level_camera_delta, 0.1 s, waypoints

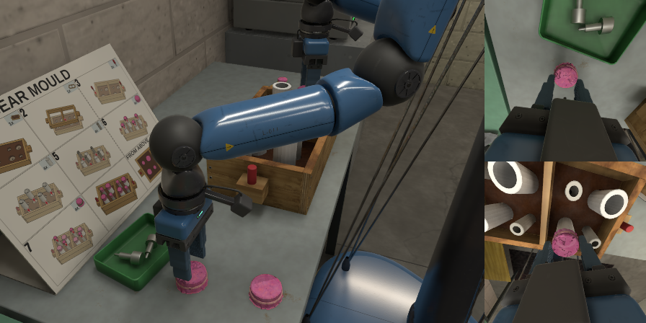R 155 383 883, 0 100 0, -3 0 100, 53. L -85 504 465, 0 100 0, 36 0 93, 41. Base. Camera 555, 0 55 83, 100 0 0

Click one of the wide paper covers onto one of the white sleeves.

R501510501500499500500 L500500500500500500500 B500501500
